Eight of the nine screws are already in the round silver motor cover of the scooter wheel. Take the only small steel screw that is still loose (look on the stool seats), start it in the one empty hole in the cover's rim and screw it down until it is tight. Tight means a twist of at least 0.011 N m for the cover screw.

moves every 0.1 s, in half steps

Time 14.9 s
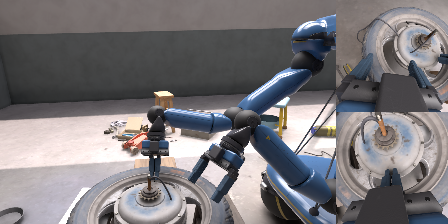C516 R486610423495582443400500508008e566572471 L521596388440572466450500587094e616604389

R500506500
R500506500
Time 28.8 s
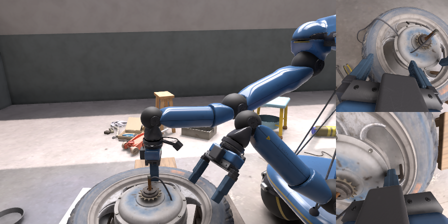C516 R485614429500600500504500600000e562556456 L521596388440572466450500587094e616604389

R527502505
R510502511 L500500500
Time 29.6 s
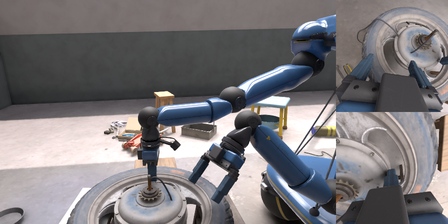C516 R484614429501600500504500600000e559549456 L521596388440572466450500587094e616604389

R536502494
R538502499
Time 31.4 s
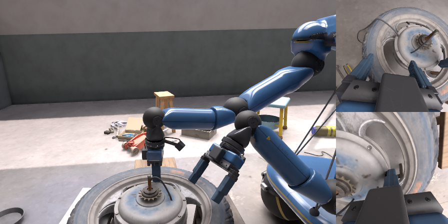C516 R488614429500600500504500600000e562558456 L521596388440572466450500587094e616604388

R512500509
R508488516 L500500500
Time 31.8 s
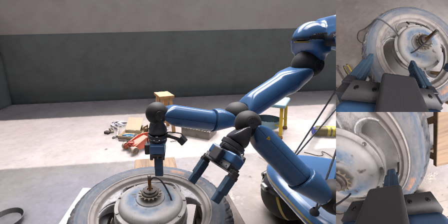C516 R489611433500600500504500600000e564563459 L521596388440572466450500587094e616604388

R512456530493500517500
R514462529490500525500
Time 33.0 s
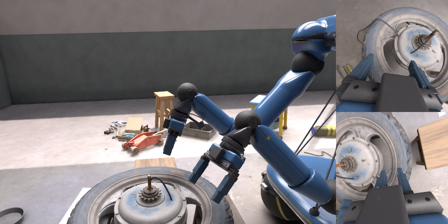C516 R496595445466593487501515599030e579586469 L521596388440572466450500587094e616604389

hold
hold
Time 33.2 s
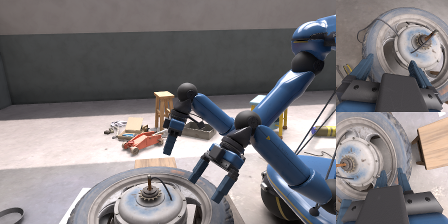C516 R496595445466593487501515599030e579586469 L521596388440572466450500587094e616604389

hold
hold
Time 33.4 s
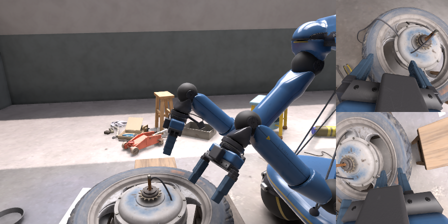C516 R496595445466593487501515599030e579586469 L521596388440572466450500587094e616604389

done
